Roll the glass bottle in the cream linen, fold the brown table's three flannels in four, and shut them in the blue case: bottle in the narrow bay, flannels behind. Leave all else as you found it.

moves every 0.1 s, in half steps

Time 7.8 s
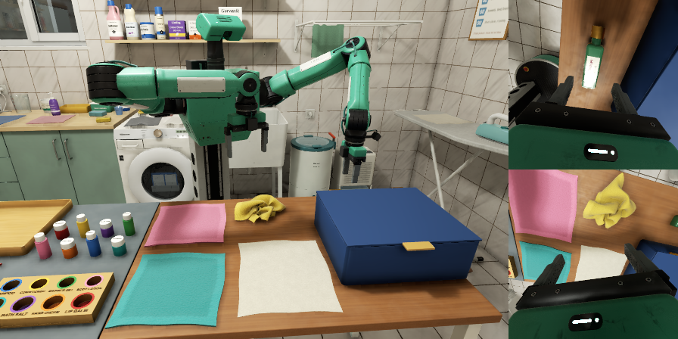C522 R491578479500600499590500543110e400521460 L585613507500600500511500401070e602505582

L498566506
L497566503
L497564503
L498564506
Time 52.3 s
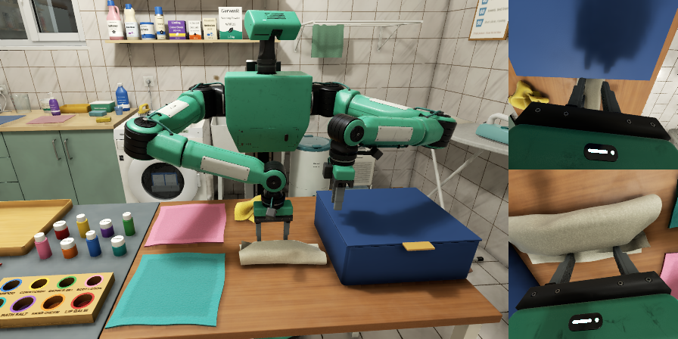C522 R509636442500600500400500496070e420556453 L553600436500600500490500401030e635558477

R499484502
R498480501
R498478499
R500478494
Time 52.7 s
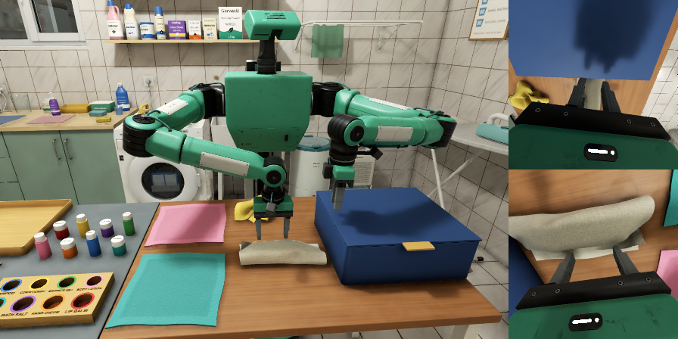C522 R509632442500600500400500496070e420554453 L553600436500600500490500401030e635559477

R500480485
R501490482
R501500482
R500506485
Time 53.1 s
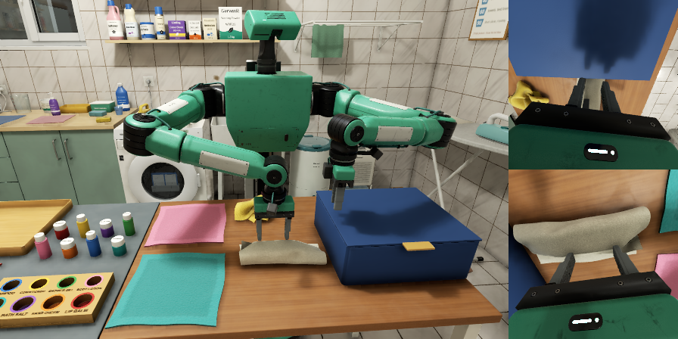C522 R509630437500600500400500496070e420553453 L553600436500600500490500401030e635559477

R498506491
R499504498
hold
R499498502
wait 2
R499500502
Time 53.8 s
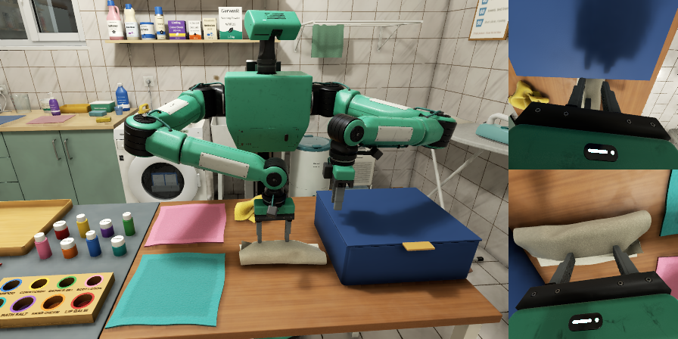C522 R509631436500600500400500496070e421554453 L553600436500600500490500401030e635559477

R499502502
R498504501
R498504501
R499504502
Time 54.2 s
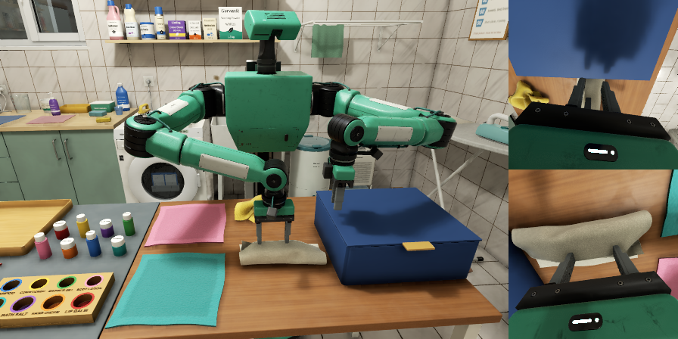C522 R509632436500600500400500496070e421554453 L553600436500600500490500401030e635559477

R499504502
R499498502
hold
hold
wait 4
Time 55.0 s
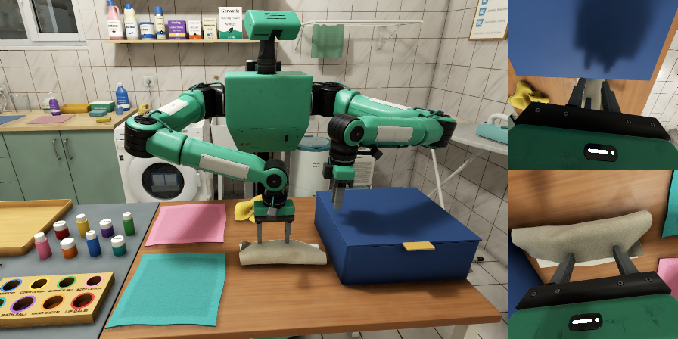C522 R509632436500600500400500496070e421554453 L553600436500600500490500401030e635559477

R498500506
R497502512
R498502514
R498502514
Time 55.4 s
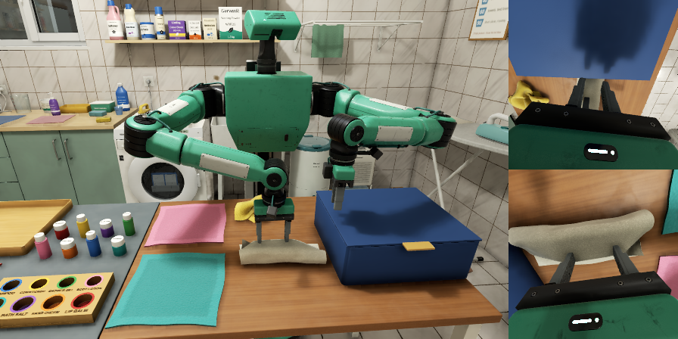C522 R509632438500600500400500496070e421554453 L553600436500600500490500401030e635558477

R498502514
R498502516
R498502516
R498502516
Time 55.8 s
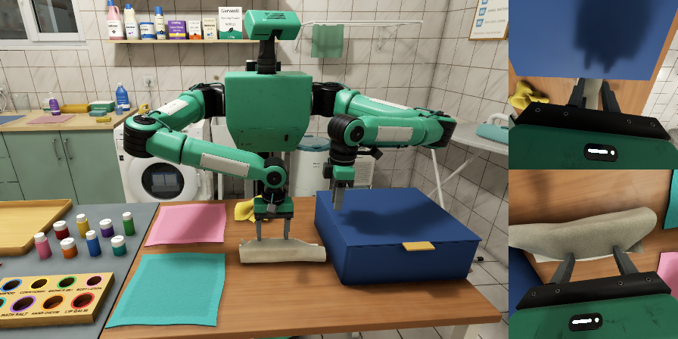C522 R509632441500600500400500496070e420554453 L553600436500600500490500401030e635559477

R498504516
R498504516
R498504516
R498504516
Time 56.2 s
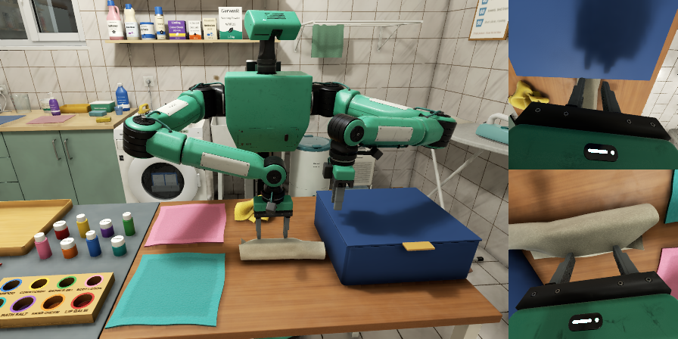C522 R509633444500600500400500496070e420555453 L553600436500600500490500401030e635559477

R498504514
R498504514
R498504514
R498504514
